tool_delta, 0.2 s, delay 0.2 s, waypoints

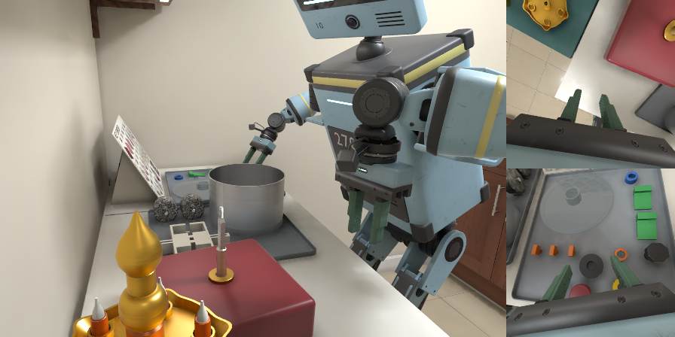R -2 407 1430, -51 80 -32, -53 0 85, 71. L 188 259 535, -1 100 0, -55 -1 84, 34. Base. Camera 1261, 1 28 96, 100 -2 0

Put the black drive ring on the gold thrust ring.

R499499507501500499500 L500500500500500502500 B500500500
